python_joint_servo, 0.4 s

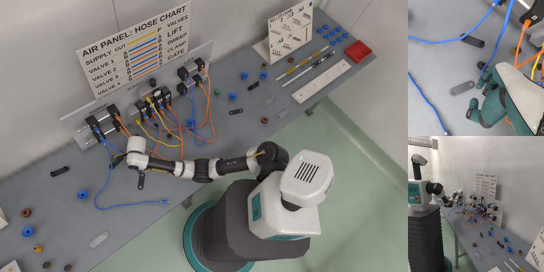R joints 40 2 73 1 -108 56, 545 -224 991, -26 50 -83, 48 -67 -56, 11, tips 18 29 106, 18 65 108, 7 44 74, -10 40 66, -21 39 60. Torso joints 463. Base. Camera 367 198 2301, -9 -43 -90, -99 -2 11
arm.servo_j([0.691, 0.027, 1.282, 0.011, -1.889, 0.983])
arm.gripper.move(0.011)
arm.move_thumb(0.018, 0.029, 0.106)
arm.move_index(0.018, 0.065, 0.108)
arm.move_middle(0.007, 0.044, 0.074)
arm.move_ring(-0.010, 0.040, 0.066)
arm.move_little(-0.021, 0.039, 0.060)
torso.move(0.463)
base.move(0.000, 0.000, 0.000)

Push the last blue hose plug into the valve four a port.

arm.servo_j([0.693, 0.023, 1.278, 0.007, -1.888, 0.983])
arm.move_thumb(0.018, 0.029, 0.107)
arm.move_index(0.017, 0.066, 0.108)
base.move(-0.018, -0.012, -0.014)
